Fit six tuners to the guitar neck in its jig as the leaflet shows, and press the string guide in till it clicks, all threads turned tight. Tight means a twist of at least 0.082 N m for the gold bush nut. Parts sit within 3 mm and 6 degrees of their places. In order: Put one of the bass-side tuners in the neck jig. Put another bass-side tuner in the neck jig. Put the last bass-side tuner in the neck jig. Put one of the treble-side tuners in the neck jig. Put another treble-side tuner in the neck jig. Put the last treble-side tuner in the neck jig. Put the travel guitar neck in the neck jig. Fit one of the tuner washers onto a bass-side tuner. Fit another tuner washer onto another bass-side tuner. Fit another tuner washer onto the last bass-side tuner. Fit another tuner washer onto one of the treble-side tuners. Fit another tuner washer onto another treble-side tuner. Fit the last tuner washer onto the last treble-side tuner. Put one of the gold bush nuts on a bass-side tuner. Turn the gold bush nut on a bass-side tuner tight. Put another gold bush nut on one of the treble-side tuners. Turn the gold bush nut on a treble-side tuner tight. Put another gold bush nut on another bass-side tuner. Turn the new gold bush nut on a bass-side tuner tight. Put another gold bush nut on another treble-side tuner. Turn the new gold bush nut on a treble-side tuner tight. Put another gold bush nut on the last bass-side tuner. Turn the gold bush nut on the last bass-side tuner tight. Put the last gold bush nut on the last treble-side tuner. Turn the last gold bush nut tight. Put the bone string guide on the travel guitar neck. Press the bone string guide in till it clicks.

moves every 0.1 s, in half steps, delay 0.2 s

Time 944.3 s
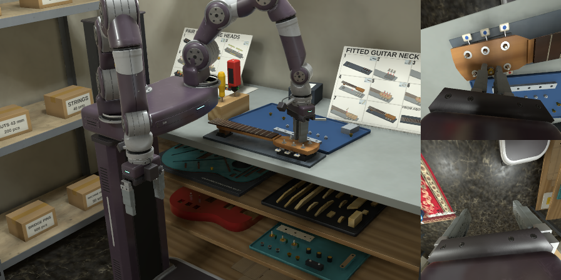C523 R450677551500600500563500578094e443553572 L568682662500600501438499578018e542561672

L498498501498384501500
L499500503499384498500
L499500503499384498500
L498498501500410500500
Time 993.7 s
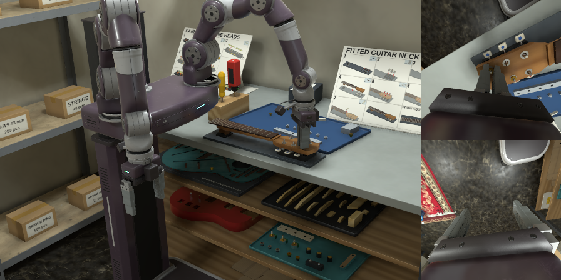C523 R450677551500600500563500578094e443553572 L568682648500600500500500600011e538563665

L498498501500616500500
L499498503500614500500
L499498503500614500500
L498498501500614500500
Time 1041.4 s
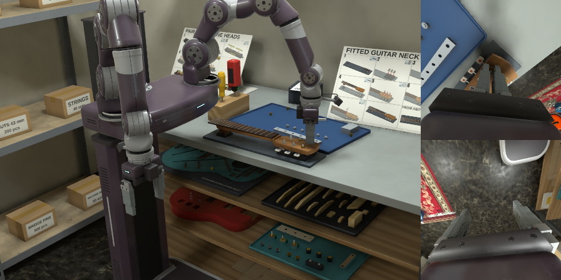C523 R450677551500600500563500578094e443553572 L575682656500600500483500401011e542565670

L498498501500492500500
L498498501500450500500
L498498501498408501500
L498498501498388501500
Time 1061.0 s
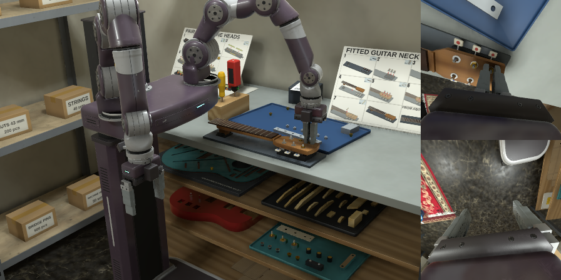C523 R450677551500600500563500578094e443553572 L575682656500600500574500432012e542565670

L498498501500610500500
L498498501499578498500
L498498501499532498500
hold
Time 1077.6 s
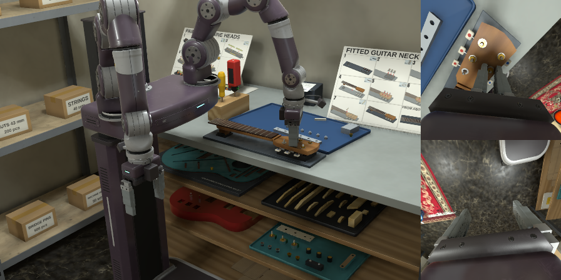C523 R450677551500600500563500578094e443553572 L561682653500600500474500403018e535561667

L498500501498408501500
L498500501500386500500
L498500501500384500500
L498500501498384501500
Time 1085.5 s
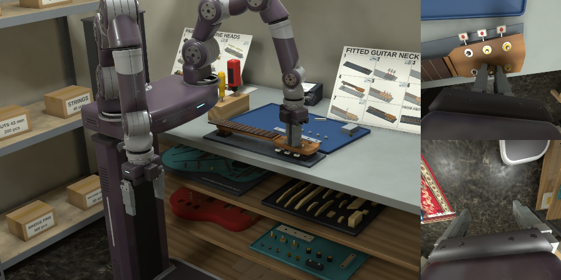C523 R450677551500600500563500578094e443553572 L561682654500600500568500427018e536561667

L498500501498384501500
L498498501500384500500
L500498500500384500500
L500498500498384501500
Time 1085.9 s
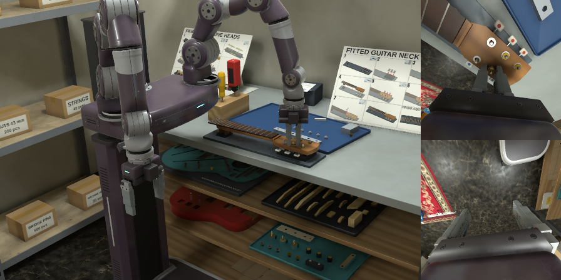C523 R450677551500600500563500578094e443553572 L561682654500600500600500505018e536561667

L499498503498384501500
L499498503500384500500
L498500501500384500500
L498500501498384501500
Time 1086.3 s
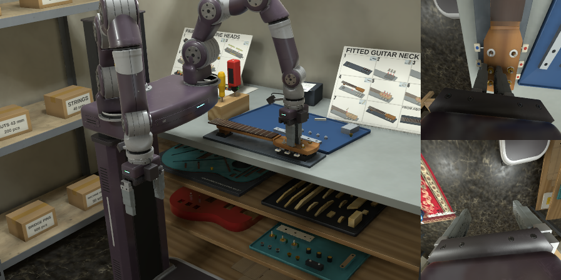C523 R450677551500600500563500578094e443553572 L561682654500600500561500580018e536561667

L498498501498384501500
L499498503498384501500
L498498501498384501500
L498500501500384500500
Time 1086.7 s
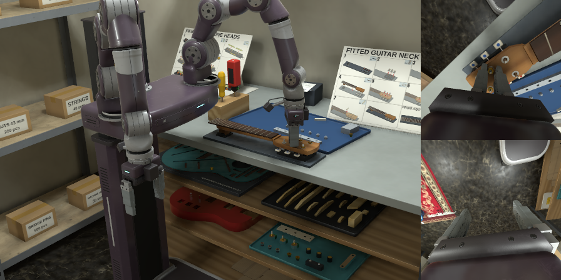C523 R450677551500600500563500578094e443553572 L561682654500600500478500598018e536561667

L498500501500384500500
L498498501499384498500
L499498503499384498500
L499498503498384501500
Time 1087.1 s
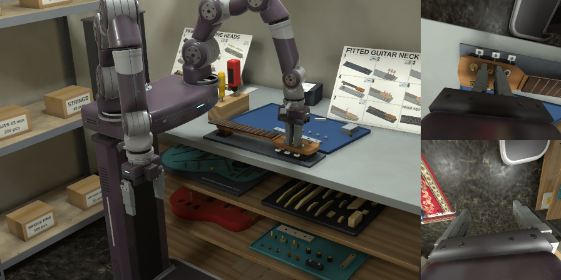C523 R450677551500600500563500578094e443553572 L561682654500600500411500546018e536561667

L498498501498392501500
L498498501500434500500
L498498501500476500500
hold
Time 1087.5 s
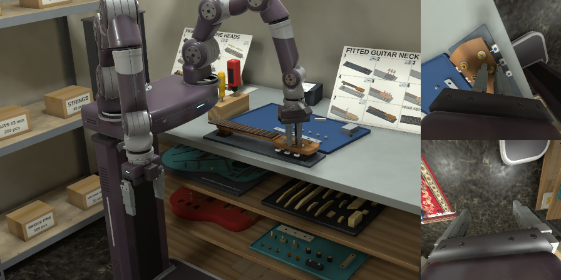C523 R450677551500600500563500578094e443553572 L561682654500600500403500475018e536561667

hold
L501500502499502498489
hold
hold
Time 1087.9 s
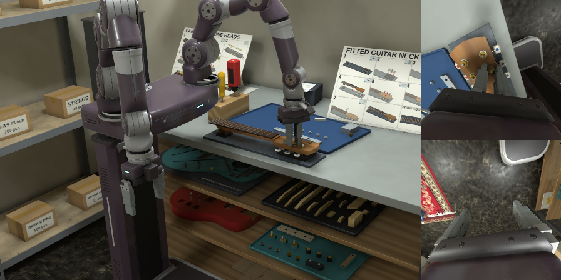C523 R450677551500600500563500578094e443553572 L561682654500600500404500474011e536561667

hold
L498498501500508500500
L498500501500548500500
L498500501500592500500
L498500501500612500500
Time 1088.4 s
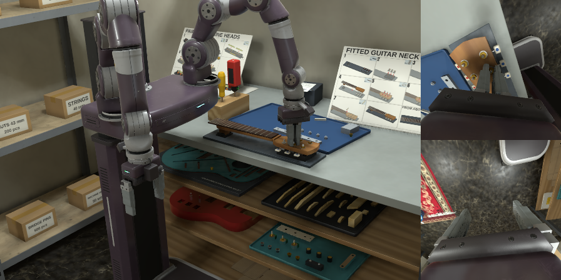C523 R450677551500600500563500578094e443553572 L561682654500600500402500481011e536561667

L498500501502616499500
L498500501502616499500
L498500501500616500500
L499500503500616500500
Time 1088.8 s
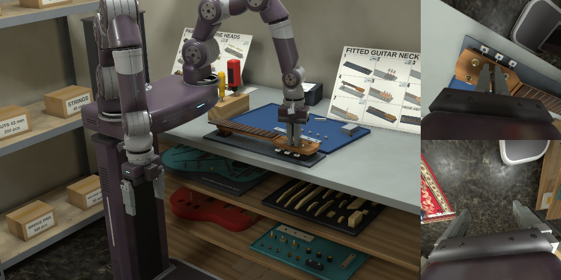C523 R450677551500600500563500578094e443553572 L561682654500600500420500560011e536561667

L499500503502616499500
L498500501502616499500
L498500501502616499500
L499500503502616499500
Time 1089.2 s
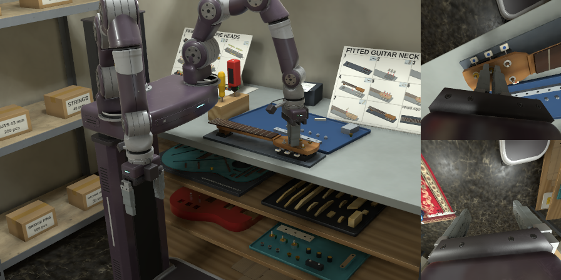C523 R450677551500600500563500578094e443553572 L561682654500600500494500600011e536561667

L499500503502616499500
L499500503502614499500
L499500503502616499500
L499500503502616499500
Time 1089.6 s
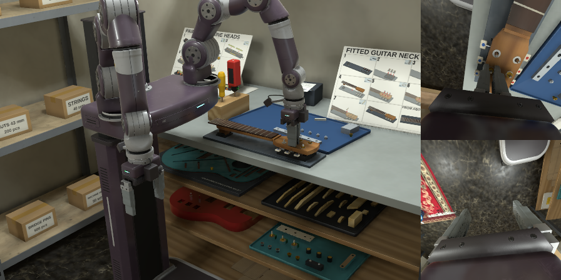C523 R450677551500600500563500578094e443553572 L561682654500600500573500569011e536561667

L499500503502616499500
L499500503502616499500
L499500503502616499500
L499500503502616499500
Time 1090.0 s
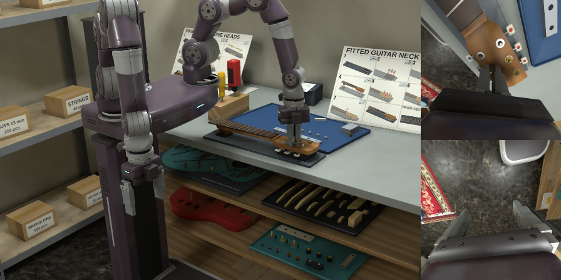C523 R450677551500600500563500578094e443553572 L561682654500600500599500489011e536561667

L499500503500616500500
L499498503500614500500
L499498503502616499500
L499498503501616497500
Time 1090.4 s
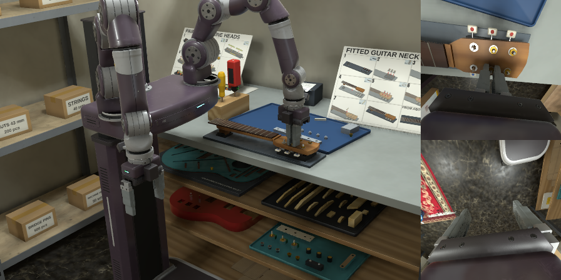C523 R450677551500600500563500578094e443553572 L561682654499600500555500417011e536561667

L499498503499608498500
L501498502500568500500
hold
hold
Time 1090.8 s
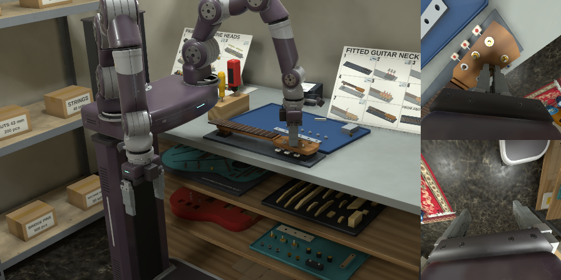C523 R450677551500600500563500578094e443553572 L561682654500600500478499402011e536561667

hold
L499498503499500498510
L499498503499500498507
L499500503500500500500
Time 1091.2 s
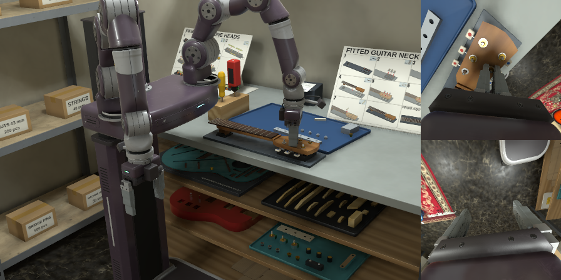C523 R450677551500600500563500578094e443553572 L561682654500600500475500403013e536561667

L498500501
L498498501500474500500
L498498501500428500500
L498498501500396500500
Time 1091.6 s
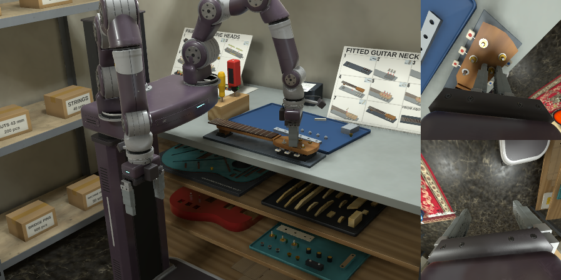C523 R450677551500600500563500578094e443553572 L561682654500600500477500403018e536561667

L498498501498386501500
L499498503498384501500
L499498503500382500500
L498498501500384500500
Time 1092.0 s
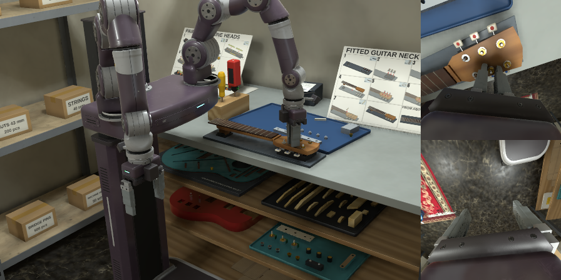C523 R450677551500600500563500578094e443553572 L561682654500600499550499413018e536561667

L498500501498384501500
L498500501498384501500
L498498501498384501500
L498498501498384501500
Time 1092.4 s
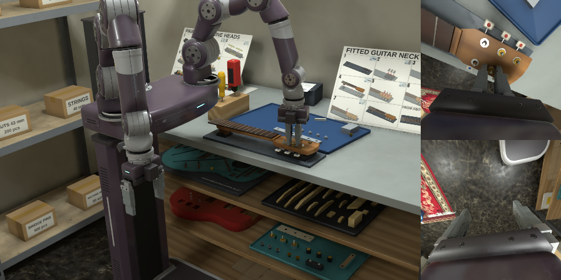C523 R450677551500600500563500578094e443553572 L561682654500600500599500483018e536561667

L499498503500384500500
L499500503501384502500
L498500501498384501500
L500498500498384501500
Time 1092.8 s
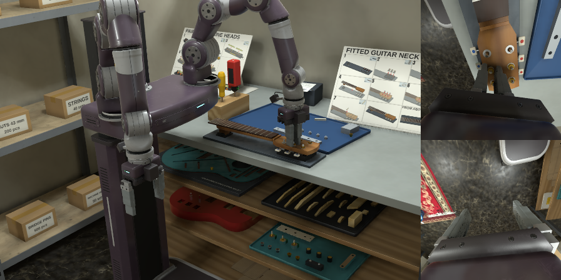C523 R450677551500600500563500578094e443553572 L561682654500600500576500565018e536561667

L498498501498384501500
L498498501498384501500
L499498503500384500500
L499498503500384500500
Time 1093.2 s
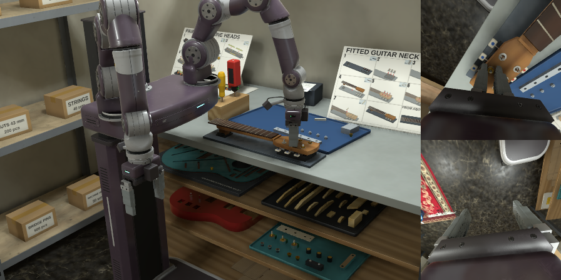C523 R450677551500600500563500578094e443553572 L561682654500600500499500600018e536561667

L498500501498384501500
L498500501497384499500
L498498501500384500500
L498498501500386500500
